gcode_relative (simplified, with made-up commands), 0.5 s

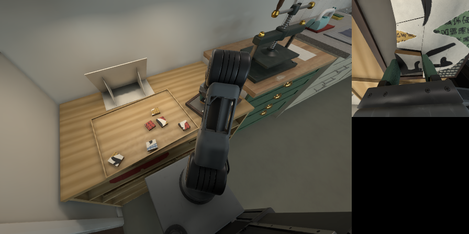R 433 -300 55, 0 0 -100, -93 -37 0, 52. Base. Head -27 54. Camera 5 133 666, 52 -27 -81, -46 -89 0

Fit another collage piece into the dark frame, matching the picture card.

G91 G1 X-1.6 Y-2.9 Z-10.9 A0.1 B0.1 C0.4 S49.7
